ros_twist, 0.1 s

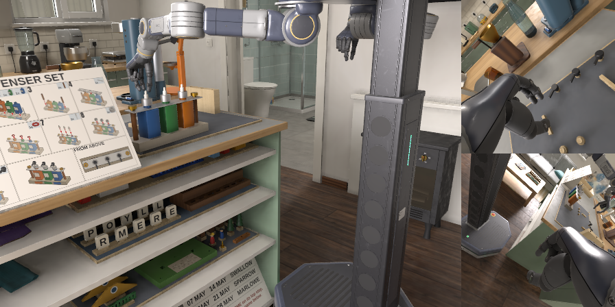R 270 -438 1094, 0 0 -100, -4 100 0, 18, tips 15 24 124, 15 70 126, 7 43 74, -10 40 66, -21 39 59. L 671 338 1032, -1 0 -100, -100 5 1, 37, tips 15 -21 124, 24 -72 125, 6 -72 125, -10 -40 65, -22 -39 59. Base. Camera -574 1143 1247, 67 -67 -32, -71 -70 -3

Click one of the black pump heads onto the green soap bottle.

right_twist: {linear: {x: 0.000, y: 0.000, z: 0.000}, angular: {x: 0.00, y: 0.00, z: 0.00}}
right_gripper: {position: 0.018}
right_thumb: {thumb_x: 0.000, thumb_y: 0.000, thumb_z: 0.000}
right_index: {index_x: 0.000, index_y: 0.000, index_z: 0.000}
right_middle: {middle_x: 0.000, middle_y: 0.000, middle_z: 0.000}
right_ring: {ring_x: 0.000, ring_y: 0.000, ring_z: 0.000}
right_little: {little_x: 0.000, little_y: 0.000, little_z: 0.000}
left_twist: {linear: {x: 0.188, y: -0.062, z: -0.128}, angular: {x: -0.03, y: -0.04, z: 0.65}}
left_gripper: {position: 0.037}
left_thumb: {thumb_x: 0.000, thumb_y: 0.000, thumb_z: 0.000}
left_index: {index_x: 0.000, index_y: 0.000, index_z: 0.000}
left_middle: {middle_x: 0.000, middle_y: 0.000, middle_z: 0.000}
left_ring: {ring_x: 0.000, ring_y: 0.000, ring_z: 0.000}
left_little: {little_x: 0.000, little_y: 0.000, little_z: 0.000}
cmd_vel: {linear: {x: 0.000, y: 0.000}, angular: {z: 0.00}}
